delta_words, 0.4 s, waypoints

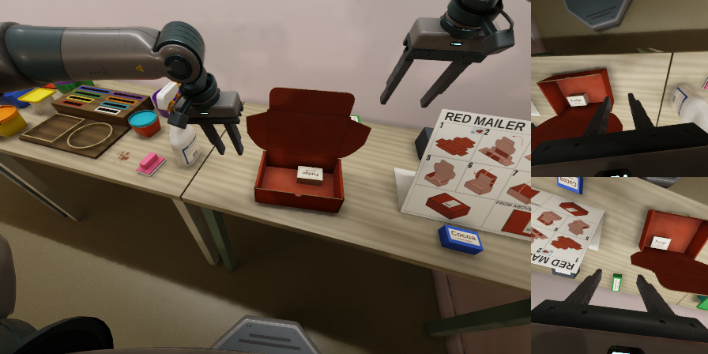R 331 271 473, 4 96 28, -99 0 15, 82. L -92 388 428, 17 97 18, -97 14 18, 41. Base. Camera 1351, 0 76 65, 100 0 0

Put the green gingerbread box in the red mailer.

R right 51 down 37 away 95 tipaway 2 tipright 1 close 4 L right 0 B500500500
